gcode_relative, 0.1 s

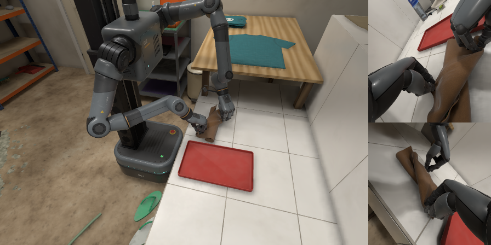R 402 -143 19, 4 -1 -100, 94 33 4, 0, tips 17 39 123, 24 53 125, 6 50 125, -14 43 56. L 517 -32 33, 4 2 -100, -62 79 0, 0, tips 17 -38 124, 24 -52 125, 6 -48 125, -13 -40 60. Base. Camera 539 -857 770, -21 69 -69, 96 27 -2

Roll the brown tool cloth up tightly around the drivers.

T2 G91 G1 X-4.0 Y2.4 Z6.8 A-0.3 B-0.6 C2.6 S0.0
T2 M100 (ring) 0.0 -0.5 -0.9
